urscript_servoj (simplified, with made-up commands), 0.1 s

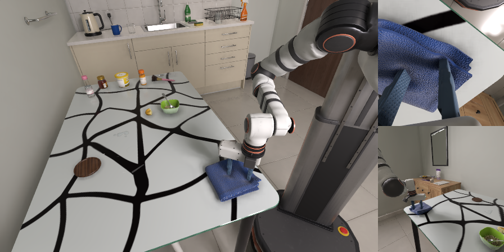R joints -38 41 130 30 -84 20, 236 -300 25, 1 -1 -100, -9 100 -1, 55. Torso joints 786. Camera 692 -250 553, -70 -40 -59, -47 88 -5
servoj([-0.6613, 0.7167, 2.2621, 0.5302, -1.4736, 0.3458])
rq_move(108)
set_torso([0.786])

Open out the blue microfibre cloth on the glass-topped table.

servoj([-0.6532, 0.6972, 2.2482, 0.5324, -1.4781, 0.3281])
set_torso([0.809])
